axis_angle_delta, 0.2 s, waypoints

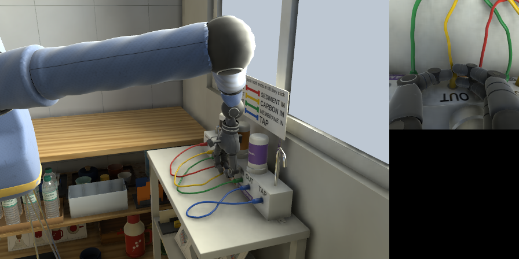R 786 -179 47, 2 16 -99, 12 98 16, 2, tips 0 -14 159, 15 6 159, -15 14 160. Base. Camera 111 -1188 641, 45 83 -33, 88 -48 0

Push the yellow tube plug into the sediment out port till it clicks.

position: -0.2 0.1 0.2; rotation: 0.24 0.60 0.76 0.3; gripper: 0.1; thumb: 0.0 -0.2 -0.3; index: 0.0 1.0 0.0; middle: 0.0 0.3 -0.1
base: 0.0 0.0 0.0
